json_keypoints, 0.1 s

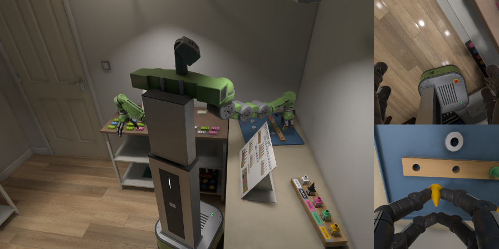R 677 -481 92, 10 -10 -99, 83 56 2, 6, tips 18 -12 145, 18 10 146, -18 6 143, -18 -4 143. L 78 545 120, 0 0 -100, 95 -30 0, 126, tips 18 74 147, 18 -74 147, -18 -74 147, -18 74 147. Base. Camera -906 -610 1061, 71 45 -54, 51 -86 -5
{"right": {"points": [665.2, -468.4, 210.5, 666.2, -488.0, 91.4, 688.0, -473.3, 92.1], "thumb": [18.3, -11.7, 145.5], "index": [18.4, 10.5, 145.8], "middle": [-18.4, 5.8, 143.4], "ring": [-18.4, -4.4, 143.2]}, "left": {"points": [78.4, 544.9, 240.0, 148.1, 523.3, 119.9, 8.6, 566.7, 120.0], "thumb": [18.4, 74.0, 146.6], "index": [18.4, -74.1, 146.5], "middle": [-18.4, -74.1, 146.5], "ring": [-18.4, 74.1, 146.5]}, "base": [0.0, 0.0, 0.000]}

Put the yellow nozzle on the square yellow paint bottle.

{"right": {"points": [660.1, -469.7, 212.0, 664.1, -487.3, 92.9, 680.7, -476.1, 93.5], "thumb": [18.3, 6.0, 136.4], "index": [18.4, -17.4, 130.7], "middle": [-18.4, -14.1, 132.0], "ring": [-18.4, 16.6, 130.8]}, "left": {"points": [74.5, 542.7, 241.3, 144.7, 521.4, 121.6, 5.2, 564.7, 121.1]}, "base": [-47.6, -18.6, 0.003]}
